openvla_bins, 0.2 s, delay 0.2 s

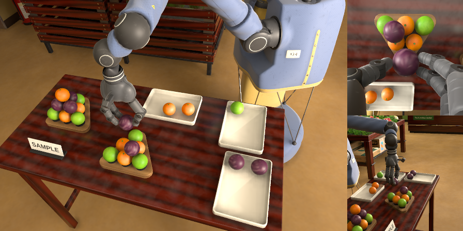R -162 13 892, 5 68 73, -94 -21 27, 45, tips 0 -34 176, 15 33 178, -15 33 178. Base. Camera 833, -6 -68 -73

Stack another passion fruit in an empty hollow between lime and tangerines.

129 141 140 128 128 128 51 128 128 128 128 128 128 128 128 128 128 128 128
